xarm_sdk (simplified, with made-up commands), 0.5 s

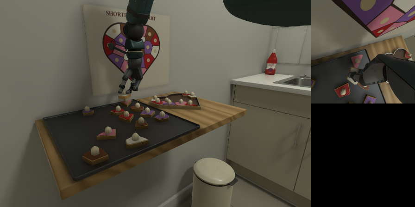R 586 -4 67, -22 56 -80, 29 -74 -60, 0, tips 47 35 122, 20 44 118, 5 40 64. Base. Camera 26 406 234, 68 -68 -30, -71 -71 -1
arm.set_servo_cartesian([585.5, -3.8, 67.2, -143.0, 0.0, 21.3])
arm.set_gripper_position(0)
arm.move_thumb(46.8, 34.9, 121.6)
arm.move_index(20.1, 43.6, 117.6)
arm.move_middle(5.1, 40.0, 64.3)
base.move(0.0, 0.0, 0.0)

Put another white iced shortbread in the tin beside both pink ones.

arm.set_servo_cartesian([505.3, -125.1, 67.6, -143.1, 0.2, -11.8])
arm.move_thumb(44.5, 36.6, 121.7)
arm.move_index(20.1, 42.5, 117.5)
arm.move_middle(5.1, 40.1, 64.3)
base.move(0.2, 0.0, 0.0)
